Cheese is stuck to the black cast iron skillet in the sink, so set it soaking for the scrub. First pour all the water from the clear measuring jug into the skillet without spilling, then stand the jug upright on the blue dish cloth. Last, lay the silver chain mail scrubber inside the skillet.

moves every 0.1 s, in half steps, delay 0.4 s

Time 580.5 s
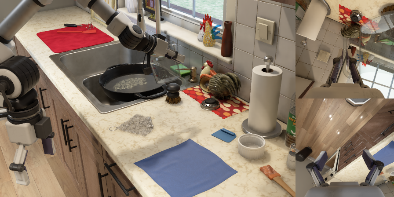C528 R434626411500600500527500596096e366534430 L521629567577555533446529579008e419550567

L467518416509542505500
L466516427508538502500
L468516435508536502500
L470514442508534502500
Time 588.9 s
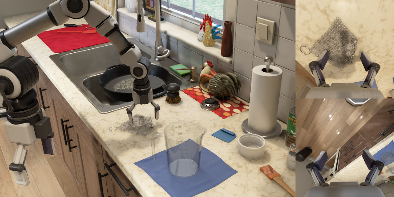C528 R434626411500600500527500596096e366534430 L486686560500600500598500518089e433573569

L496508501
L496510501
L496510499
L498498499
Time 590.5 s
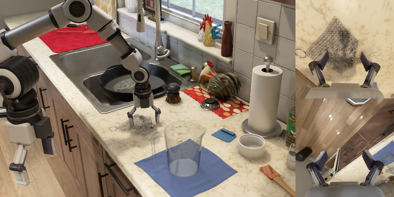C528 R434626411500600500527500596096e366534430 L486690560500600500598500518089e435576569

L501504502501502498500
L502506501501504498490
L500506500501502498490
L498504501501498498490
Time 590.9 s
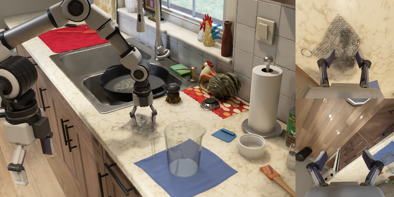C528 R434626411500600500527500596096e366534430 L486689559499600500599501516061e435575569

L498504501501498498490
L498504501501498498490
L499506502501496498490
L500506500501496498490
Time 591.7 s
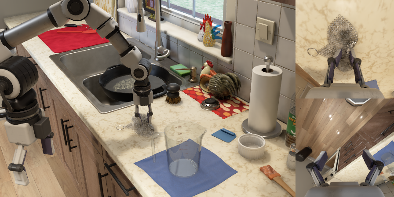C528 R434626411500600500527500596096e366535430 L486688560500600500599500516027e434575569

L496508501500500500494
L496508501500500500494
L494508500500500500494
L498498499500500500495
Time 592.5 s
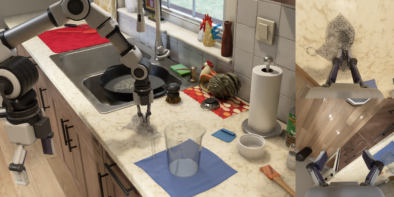C528 R434626411500600500527500596096e366534430 L487687560500600500598500518010e434574569

L496448507498498499500
L497430510496498499500
L496418514498500501500
L495412517
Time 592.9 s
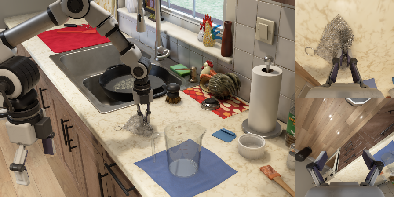C528 R434626411500600500527500596096e366534430 L487685560501600499598499518010e433573570

L495408519
L494406521501500502500
L494406521
L494406521503502503500
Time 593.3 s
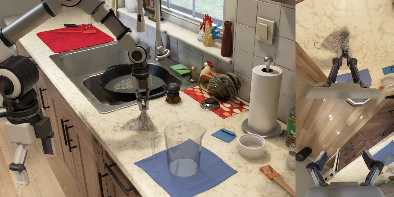C528 R434626411500600500527500596096e366534430 L486672562501600497598499519010e428564575

L495414519504502501500
L494428515504500501500
L495448511504500501500
L496466507
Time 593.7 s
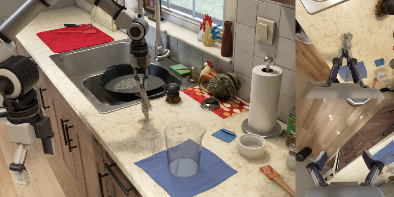C528 R434626411500600500527500596096e366534430 L486650567500600497598500519010e420554581

L497482503
hold
hold
hold
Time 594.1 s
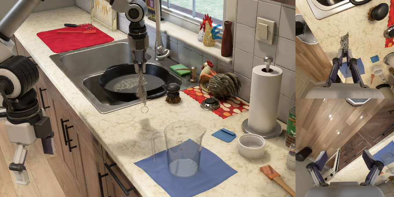C528 R434626411500600500527500596096e366534430 L485636571500600500598500518010e414548583

hold
hold
hold
hold
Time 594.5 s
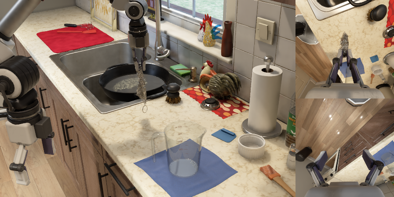C528 R434626411500600500527500596096e366534430 L485635571500600500598500518010e414548583

hold
hold
hold
hold
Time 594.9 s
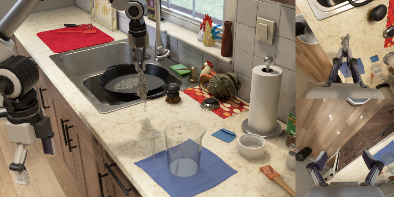C528 R434626411500600500527500596096e366534430 L485635571500600500598500518010e414548583

hold
hold
hold
hold
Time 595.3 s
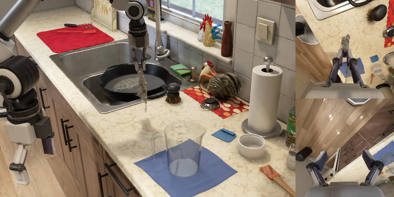C528 R434626411500600500527500596096e366534430 L485635571500600500598500518010e414548583

hold
hold
hold
hold
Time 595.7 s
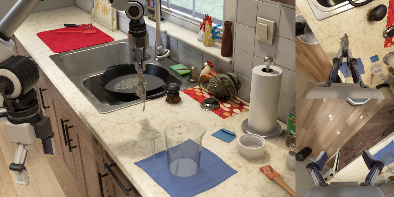C528 R434626411500600500527500596096e366534430 L485635571500600500598500518010e414548583

hold
hold
hold
hold
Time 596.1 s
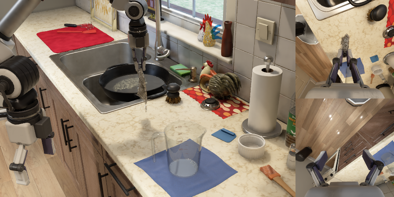C528 R434626411500600500527500596096e366534430 L485635571500600500598500518010e414548583

hold
hold
hold
hold
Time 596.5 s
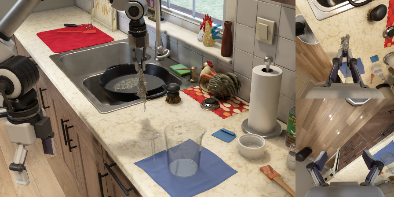C528 R434626411500600500527500596096e366534430 L485635571500600500598500518010e414548583

hold
hold
hold
hold
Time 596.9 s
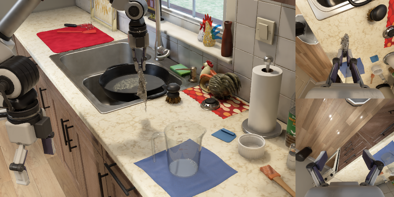C528 R434626411500600500527500596096e366534430 L485635571500600500598500518010e414548583

hold
hold
hold
hold
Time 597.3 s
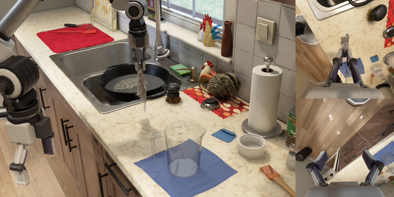C528 R434626411500600500527500596096e366534430 L485635571500600500598500518010e414548583

hold
hold
hold
hold
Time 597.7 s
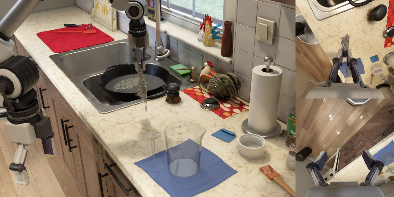C528 R434626411500600500527500596096e366534430 L485635571500600500598500518010e414548583

hold
hold
hold
hold
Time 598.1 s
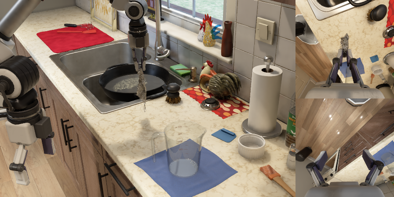C528 R434626411500600500527500596096e366534430 L485635571500600500598500518010e414548583

hold
hold
hold
hold
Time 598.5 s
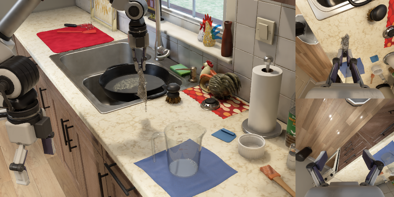C528 R434626411500600500527500596096e366534430 L485635571500600500598500518010e414548583

hold
hold
hold
L496494507
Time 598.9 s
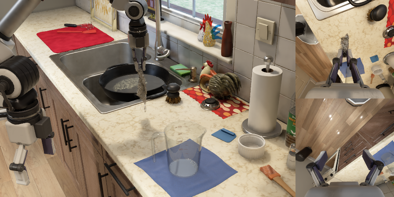C528 R434626411500600500527500596096e366534430 L485635571500600500598500518010e414548583

L493490519500498500500
L493486535500494500500
L491482549502492501500
L488478567502490501500
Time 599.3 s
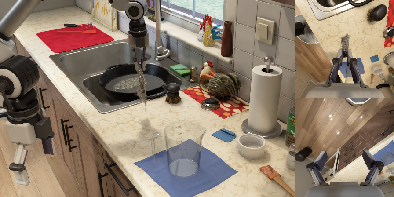C528 R434626411500600500527500596096e366534430 L485635571500600500598500518010e414548583

L486476583502490501500
L485478595504486501500
L484480605506484502500
L483484609508482502500
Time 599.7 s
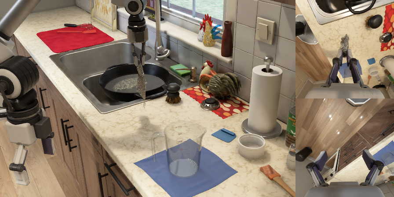C528 R434626411500600500527500596096e366534430 L484632580499600500597501522010e412548590

L481488609510480503500
L481492609514480504500
L481500609515480504500
L481512603517480507500
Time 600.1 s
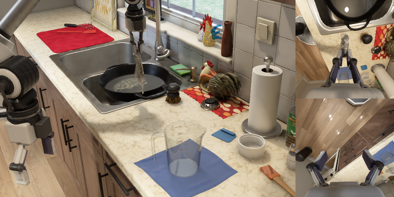C528 R434626411500600500527500596096e366534430 L482628602499600501595501532010e406551605

L483524595517480507500
L486538581515484506500
L487550571514488504500
L489564555510492503500
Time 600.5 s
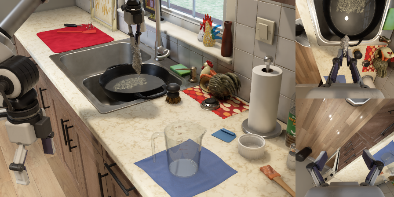C528 R434626411500600500527500596096e366535429 L478628626496600508589500546010e402558618

L491574543506496502500
L491582533
L493584525
L493584519
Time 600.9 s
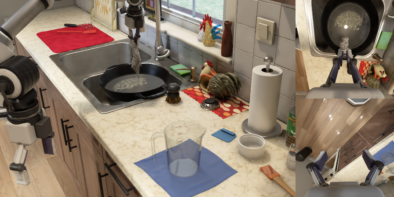C528 R434626411500600500527500596096e366535429 L476636642491598516584499555009e404566624

L493582517
L494578515
L493572512
L493568512
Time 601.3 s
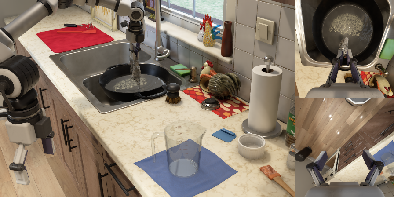C528 R434626411500600500527500596096e366535429 L475656651490598518583499556009e407575627

L493562512
L493554512
L493546511
L495536509
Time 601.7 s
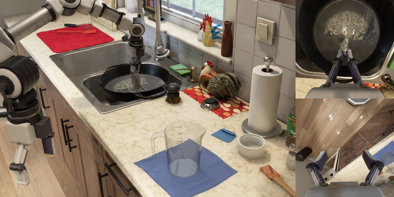C528 R434626411500600500527500596096e366535429 L474674654490598518583499556009e411583628

L496526507
L495516503
L494508500
L496502501
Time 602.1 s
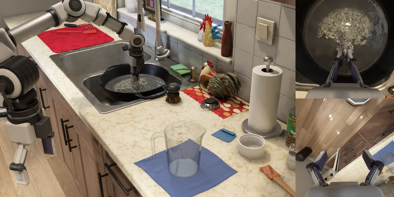C528 R434626411500600500527500596096e366535429 L474686657490598518583499556009e414590627

L496498499
L497496497502500501500
hold
hold
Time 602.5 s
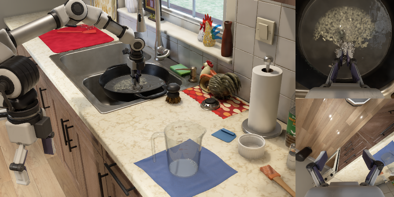C528 R434626411500600500527500596096e366535429 L474690658490598518583498556009e416593626

hold
hold
hold
L495496497
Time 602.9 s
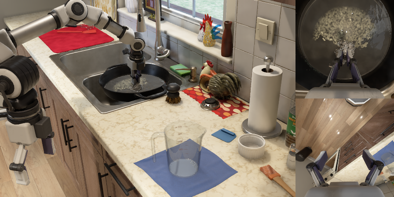C528 R434626411500600500527500596096e366535429 L474690658490598519583498556009e416593626

hold
hold
L496496499
hold
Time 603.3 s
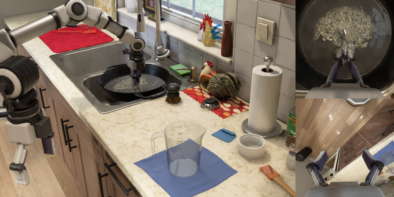C528 R434626411500600500527500596096e366535429 L474690658490598518583498556009e416593626

hold
hold
hold
hold
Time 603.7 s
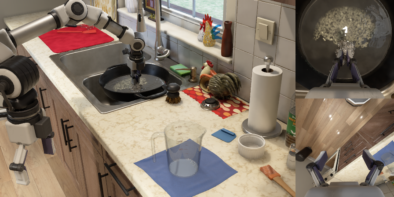C528 R434626411500600500527500596096e366535429 L473690658490598518583498556009e416593626

hold
hold
hold
hold
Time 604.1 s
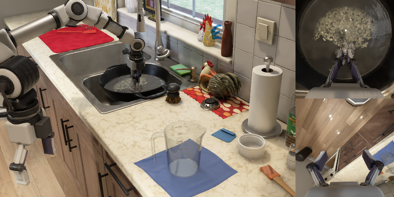C528 R434626411500600500527500596096e366535429 L473690658490598518583498556009e416593626

hold
hold
hold
hold
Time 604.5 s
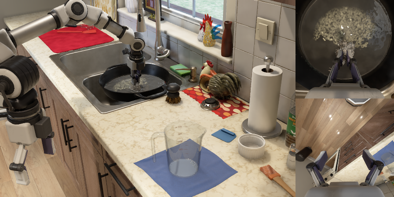C528 R434626411500600500527500596096e366535429 L473690658490598518583498556009e416593626

hold
hold
hold
hold
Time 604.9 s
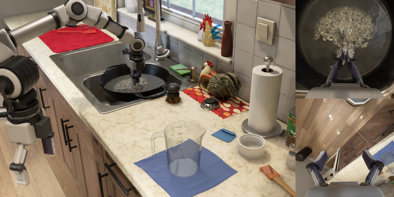C528 R434626411500600500527500596096e366535429 L473690658490598518583498556009e416593626

hold
hold
hold
hold
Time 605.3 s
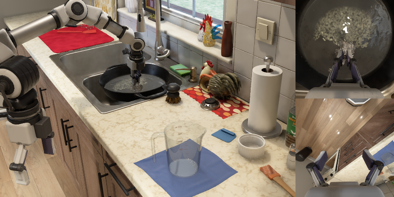C528 R434626411500600500527500596096e366535429 L473690658490598518583498556009e416593626

hold
hold
hold
hold
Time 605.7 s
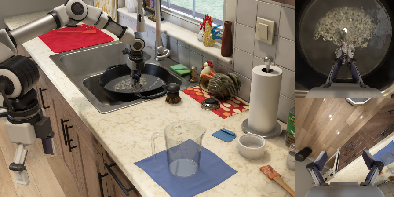C528 R434626411500600500527500596096e366535429 L473690658490598518583498556009e416593626

hold
hold
hold
hold
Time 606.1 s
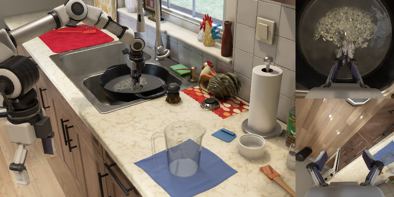C528 R434626411500600500527500596096e366535429 L473690658490598518583498556009e416593626

hold
hold
hold
hold
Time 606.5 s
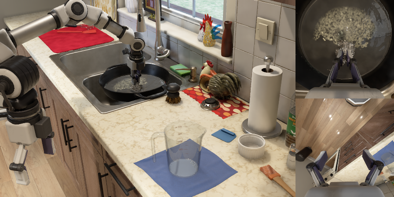C528 R434626411500600500527500596096e366535429 L473690658490598518583498556009e416593626

hold
hold
hold
hold
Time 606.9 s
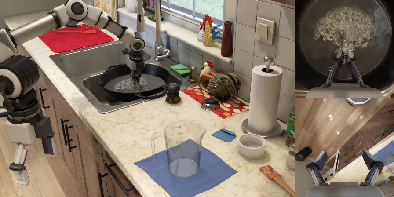C528 R434626411500600500527500596096e366535429 L473690658490598518583498556009e416593626

hold
hold
hold
hold
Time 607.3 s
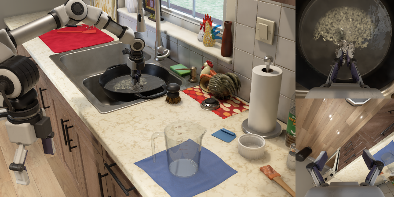C528 R434626411500600500527500596096e366535429 L473690658490598518583498556009e416593626

hold
hold
hold
hold
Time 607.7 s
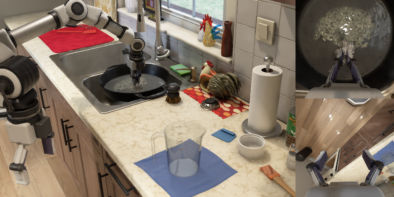C528 R434626411500600500527500596096e366535429 L473690658490598518583498556009e416593626

hold
hold
L496496499500500500532
hold
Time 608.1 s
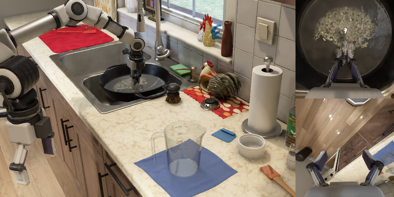C528 R434626411500600500527500596096e366535429 L473690658490598518583498556009e416593626

hold
hold
L497496497
L497490495
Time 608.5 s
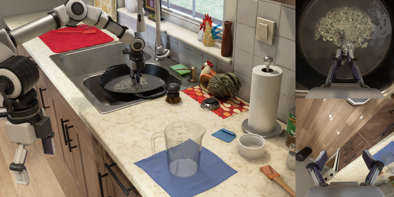C528 R434626411500600500527500596096e366535429 L473690658490598518583498556023e416593626

L498480493500500500505
L498468491
L499454487500500500511
L499440479
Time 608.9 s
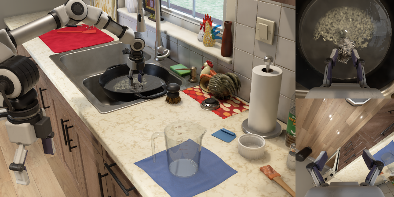C528 R434626411500600500527500596096e366535429 L474690658490598518583498556041e416593626

L498430470498500499514
L494424461
L490422452499498502517
L486424443
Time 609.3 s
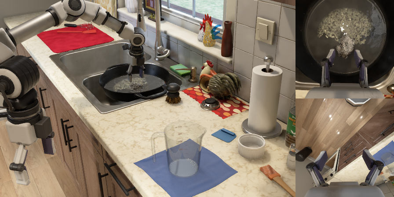C528 R434626411500600500527500596096e366535429 L474682656490598518583498556056e414589627

L483428440500500500513
L480438443
L480452451499500502504
L485468465
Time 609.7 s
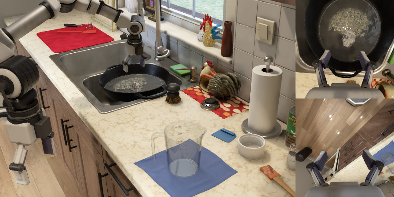C528 R434626411500600500527500596096e366535429 L474666647490598518582498557083e408580628

L489480478
L492490490
L495496497500500500500
hold
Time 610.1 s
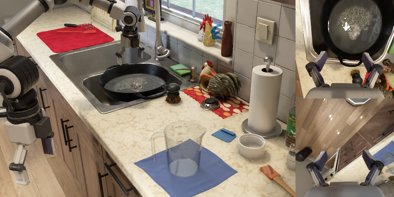C528 R434626411500600500527500596096e366535429 L470654636491598519583497556095e402571629

hold
hold
hold
hold
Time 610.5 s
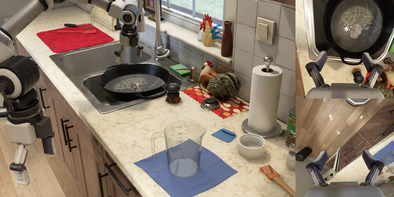C528 R434626411500600500527500596096e366535429 L470652634490598518583498556095e401570628

hold
hold
hold
hold
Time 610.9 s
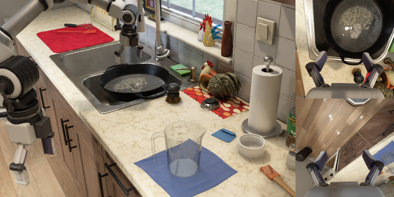C528 R434626411500600500527500596096e366535429 L470652634490598518583498556095e401570628

hold
hold
hold
hold
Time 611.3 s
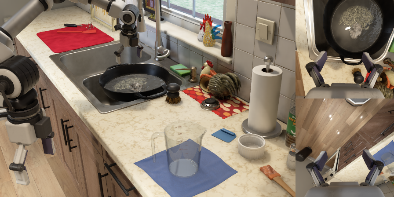C528 R434626411500600500527500596096e366535429 L470652634490598518583498556095e401570628

hold
hold
hold
hold
